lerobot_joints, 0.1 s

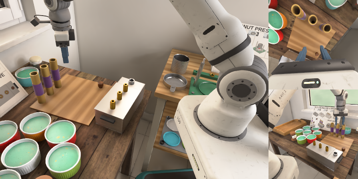R joints 33 44 80 0 56 -42, 588 -350 164, 0 0 -100, 16 -99 0, 48. Torso joints 534. Base. Camera 418 365 561, -15 -77 -62, -99 11 9
{"j1.pos": 33.5, "j2.pos": 44.3, "j3.pos": 79.9, "j4.pos": -0.1, "j5.pos": 55.9, "j6.pos": -42.4, "grip.pos": 43, "t1.pos": 533.7, "forward.pos": 0.0, "left.pos": 0.0, "turn_left.pos": 0.0}

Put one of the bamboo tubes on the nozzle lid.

{"j1.pos": 33.5, "j2.pos": 52.1, "j3.pos": 64.2, "j4.pos": 0.1, "j5.pos": 63.2, "j6.pos": -49.0, "grip.pos": 43, "t1.pos": 533.6, "forward.pos": 0.0, "left.pos": 0.0, "turn_left.pos": 0.0}
